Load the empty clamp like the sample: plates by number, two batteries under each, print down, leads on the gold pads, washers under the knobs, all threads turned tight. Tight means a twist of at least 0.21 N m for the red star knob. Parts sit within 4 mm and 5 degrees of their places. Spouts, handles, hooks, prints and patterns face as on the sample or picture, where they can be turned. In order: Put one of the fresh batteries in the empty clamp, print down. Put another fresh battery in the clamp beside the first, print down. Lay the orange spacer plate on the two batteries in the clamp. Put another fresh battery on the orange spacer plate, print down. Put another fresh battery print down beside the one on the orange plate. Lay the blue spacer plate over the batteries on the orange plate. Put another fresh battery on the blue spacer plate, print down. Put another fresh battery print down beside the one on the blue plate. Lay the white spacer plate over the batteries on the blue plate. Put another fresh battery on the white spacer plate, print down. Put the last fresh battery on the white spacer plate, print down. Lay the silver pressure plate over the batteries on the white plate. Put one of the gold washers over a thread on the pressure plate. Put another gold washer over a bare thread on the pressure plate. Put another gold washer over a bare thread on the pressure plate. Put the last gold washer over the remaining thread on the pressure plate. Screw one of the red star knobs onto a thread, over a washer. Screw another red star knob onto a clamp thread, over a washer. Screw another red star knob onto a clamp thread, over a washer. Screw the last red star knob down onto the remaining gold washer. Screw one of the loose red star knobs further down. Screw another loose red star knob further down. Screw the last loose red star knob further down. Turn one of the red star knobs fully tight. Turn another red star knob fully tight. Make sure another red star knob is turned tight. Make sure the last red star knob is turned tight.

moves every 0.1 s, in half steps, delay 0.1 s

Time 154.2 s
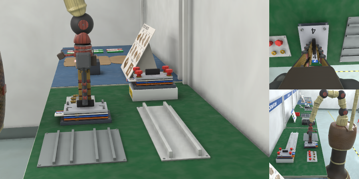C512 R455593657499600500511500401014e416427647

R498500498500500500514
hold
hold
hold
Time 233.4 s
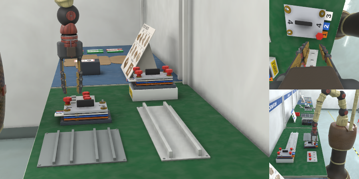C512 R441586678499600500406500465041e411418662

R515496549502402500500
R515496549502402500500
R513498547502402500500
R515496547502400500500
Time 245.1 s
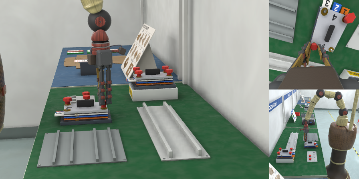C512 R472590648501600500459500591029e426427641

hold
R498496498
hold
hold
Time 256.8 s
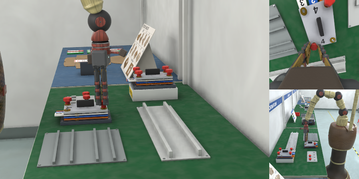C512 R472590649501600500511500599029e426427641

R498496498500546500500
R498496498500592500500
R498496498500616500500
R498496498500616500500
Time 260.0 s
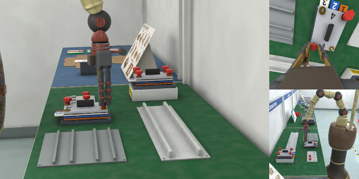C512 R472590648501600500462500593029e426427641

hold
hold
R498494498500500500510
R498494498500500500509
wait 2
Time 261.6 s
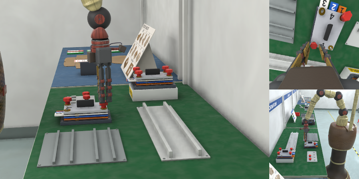C512 R472587649501600501460500592038e425424641

R490496529500428500500
R487496539500412500500
R482496553500404500500
R478496561500404500500
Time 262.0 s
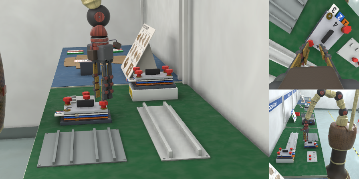C512 R471586654500600501423500564041e424424644

R477496567500404500500
R477496567502404500500
R477496569502404500500
R477496569502402500500
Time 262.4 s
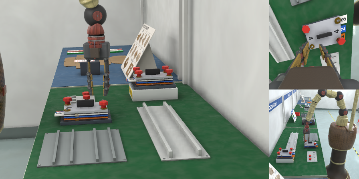C512 R467586668500600500400500501041e421423653

R477498569502402500500
R477498567502404500500
R477496567502404500500
R477496569500404500500
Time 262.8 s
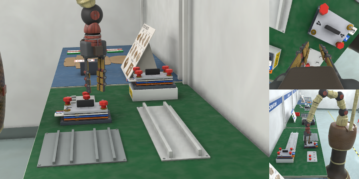C512 R462586682499600500423500437041e418424662

R477496569500404500500
R477496569502402500500
R477496567502402500500
R475498566502404500500
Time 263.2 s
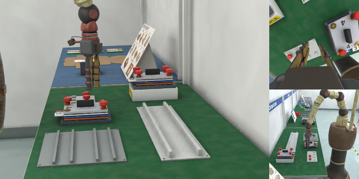C512 R458586697499600499481499402041e415425671

R475498566502404500500
R477498567500404500500
R479506565500402500500
R480520559502404500500
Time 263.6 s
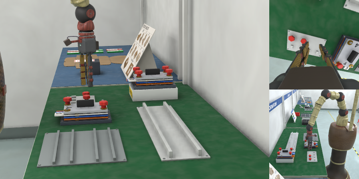C512 R453586711500600499548499412041e411426679

R485538545502408500500
R488548531502416500500
R491538519502436500500
R495520510502460500500
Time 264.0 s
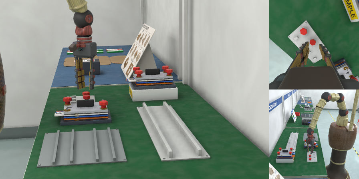C512 R450593722500600499591500460041e411433687

R498504504502482498500
R496498498500494500500
hold
hold
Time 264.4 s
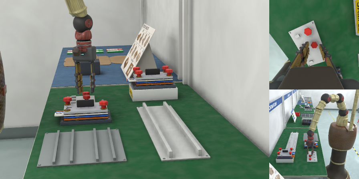C512 R449597723500600499597500477041e411436689

hold
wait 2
R498506498500502498500
R500516498
R498522498500502500500
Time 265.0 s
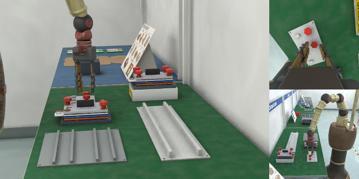C512 R449597723500600499597500477041e411436689

R500518498502504500500
R500510498
R498504496
R498500498500500500500
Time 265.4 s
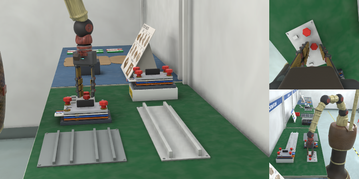C512 R450601723500600499597500475041e413440690

hold
hold
R498496498500500500480
hold
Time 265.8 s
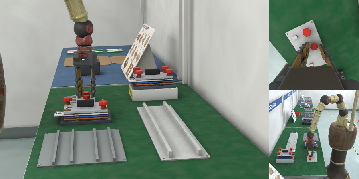C512 R450602723500600499597500475041e413440690

hold
hold
hold
hold
hold
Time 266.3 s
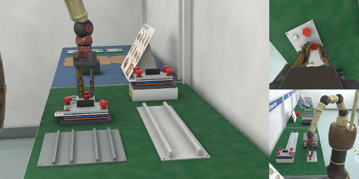C512 R450602723500600499597500475030e413440690

hold
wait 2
R498488498
R498478498
R498452498
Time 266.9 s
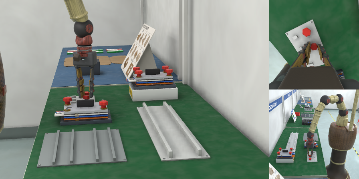C512 R450602723500600499597500475029e413440690

R498430494500498500500
R497416480500490500500
R493422457500478500500
R491444431500460500500
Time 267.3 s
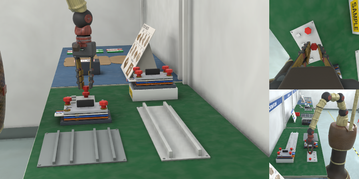C512 R449590722500600499597500478029e409430686

R488468409500446500500
R486488393498434500500
R484496387498428500500
R484496387498424500500
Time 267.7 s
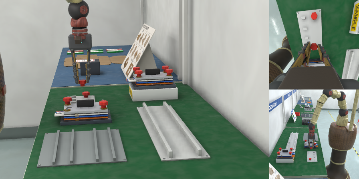C512 R447582705500600500599500513029e407421675

R482496384498424500500
R484496385498424500500
R482498384498424500500
R484498387498424498500
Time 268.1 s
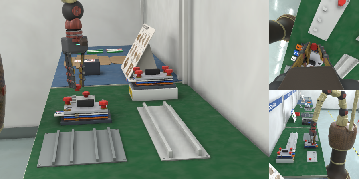C512 R444582681500600500578500562029e409416662

R484498387498426498500
R484498389498428500500
R485500395498434500500
R488506415498450500500
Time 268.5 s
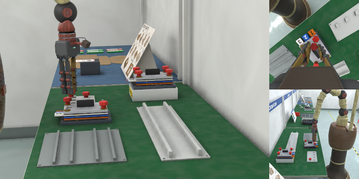C512 R442582659501600501537499593029e410414649

R490514439498466500500
R494516466498480500500
R497516486
hold
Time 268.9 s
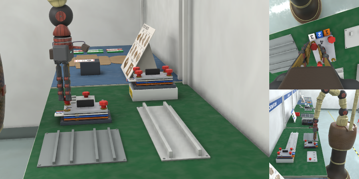C512 R440585645501600501510499599029e412415640

hold
hold
hold
hold
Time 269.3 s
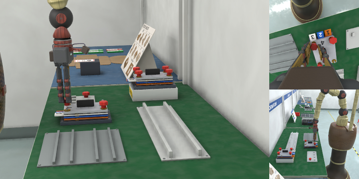C512 R440586645501600500510500600029e413416640

hold
hold
hold
R498498498
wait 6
R498500498
R498504498
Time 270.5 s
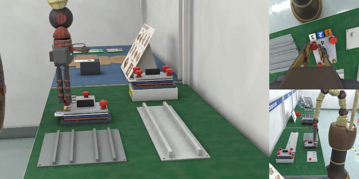C512 R440586645501600500510500600029e413416640

R498508498
R500508498
R500506498
R498502498
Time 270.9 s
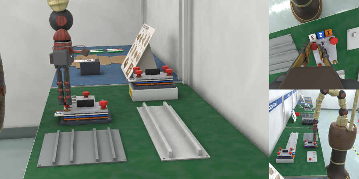C512 R440588645500600500510500600029e414418641

R498500498
hold
hold
hold
R498500498
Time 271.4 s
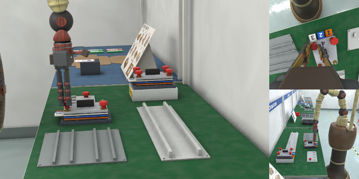C512 R440589645501600500510500600029e415418641

R498502498
R498504498
hold
hold
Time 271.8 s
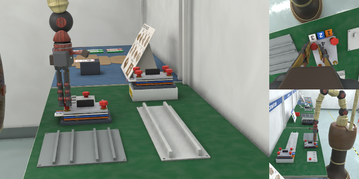C512 R440589645501600500510500600029e415419641

R500502498500546500500
R500502498500592500500
R500502498500616500500
R500502498500618500500
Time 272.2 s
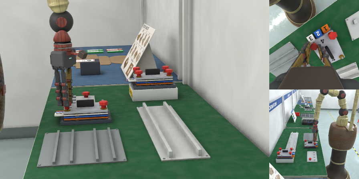C512 R440589645501600500548500588029e415419641

R498502496500618500500
R498502496500618500500
R498502498500618500500
R498502498500618500500
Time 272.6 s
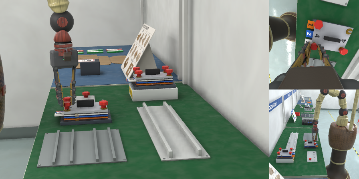C512 R440589645500600499597500524029e414419641

R498502498500618500500
R498502498500618500500
R498502498500618500500
R498502498500618500500
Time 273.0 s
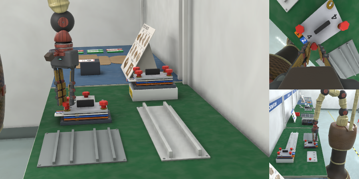C512 R440589645499600499583500445029e413420641

R498502498500618500500
R498502498500618500500
R498502498500618500500
R498502498500618500500
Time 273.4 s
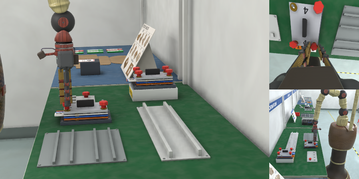C512 R440589645499600499516500401029e413420640

R498502498500620498500
R498502498500618498500
R498502500500618500500
R498500500500618500500
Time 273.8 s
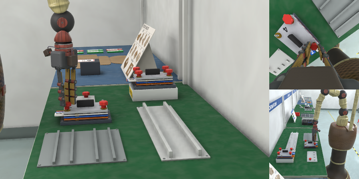C512 R440589645499600500438500421029e413420640

R498500500500618500500
R500500498500618500500
R500500498500618500500
R500500498500618498500
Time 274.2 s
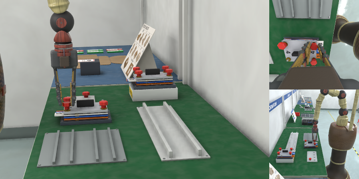C512 R440590645499600501400499493029e414420640

R500500498500618498500
R500500498500618500500
R500500498500618500500
R500500498500610500510
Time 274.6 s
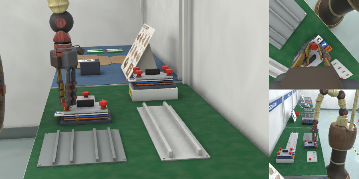C512 R440590645500600501427500568029e417419640

R500500498500570498508
R500498498
hold
hold
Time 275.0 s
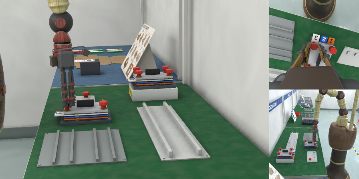C512 R440590645501600500460500592036e419419641

hold
hold
hold
R498498498500454500500
R498498498500408500500
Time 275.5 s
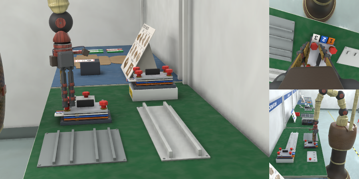C512 R440590645501600500460500592037e418418641

R498498498500386500500
R498496498500386500500
R498496498500384500500
R498496498500384500500
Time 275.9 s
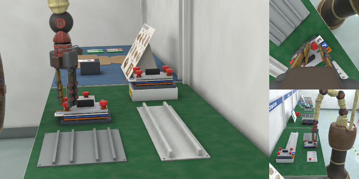C512 R440590645501600501410500543037e417419641

R498498498500384500500
R498498498500384500500
R498498498500384500500
R498498498500384500500
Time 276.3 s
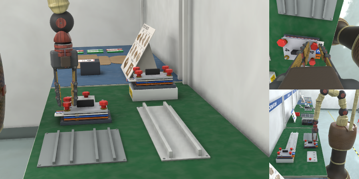C512 R440590645500600501407500463037e415420640

R498498498500384500500
R498496498500384500500
R498496498500384500500
R496498498500384500500
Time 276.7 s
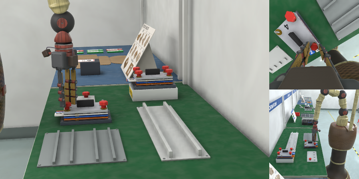C512 R440590645499600500464500407037e413420640

R498498498500384500500
R498498498500384500500
R498496498500386500500
R498496498500386500500
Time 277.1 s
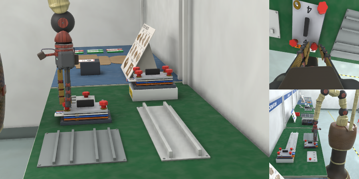C512 R440590645499600499544500410037e413420640

R498496498500384498500
R498498498500384498500
R500498498500384500500
R500498498500384500500
